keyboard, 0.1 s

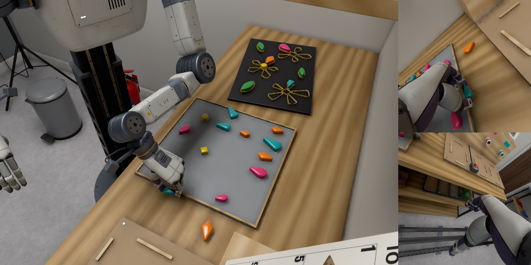R -509 639 476, 0 100 0, 60 0 -80, 96, tips 15 -12 123, 21 106 124, 4 106 125, -13 107 122, -28 104 102. L -94 701 442, 0 100 0, -91 0 41, 17, tips 15 -24 124, 15 -68 125, 7 -44 71, -10 -40 63, -21 -39 57. Base. Camera 724, -1 73 69, 100 2 0

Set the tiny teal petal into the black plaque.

L> r6 w1 x15 little 0 0 -1
